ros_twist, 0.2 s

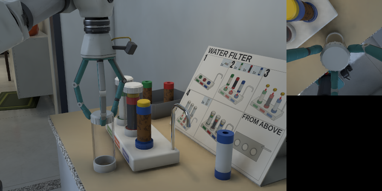R 380 -368 142, 0 0 -100, -92 -38 0, 55, tips 0 -33 199, 30 19 200, -28 17 199. Base. Camera 235 -1075 409, 32 90 -29, 94 -34 -1

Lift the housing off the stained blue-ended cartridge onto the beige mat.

twist: {linear: {x: 0.001, y: -0.001, z: 0.063}, angular: {x: 0.00, y: 0.00, z: 0.00}}
gripper: {position: 0.058}
thumb: {thumb_x: 0.000, thumb_y: -0.007, thumb_z: 0.000}
index: {index_x: 0.009, index_y: 0.005, index_z: 0.001}
middle: {middle_x: -0.007, middle_y: 0.002, middle_z: 0.000}
cmd_vel: {linear: {x: 0.000, y: 0.000}, angular: {z: 0.00}}
